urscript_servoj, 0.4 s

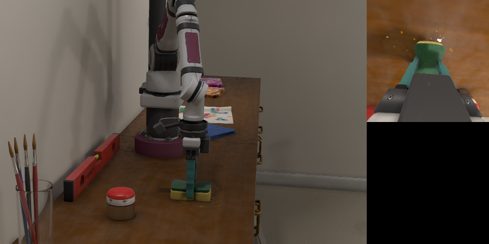R joints 70 44 104 -9 36 -81, 139 -379 19, 0 -1 -100, 3 -100 1, 46. Camera 289 -1694 509, -13 96 -24, 99 14 3
servoj([1.2202, 0.7691, 1.8227, -0.1627, 0.6298, -1.4122])
rq_move(109)

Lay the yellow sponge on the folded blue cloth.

servoj([1.2324, 0.8195, 1.7194, -0.1771, 0.6998, -1.4472])
rq_move(115)
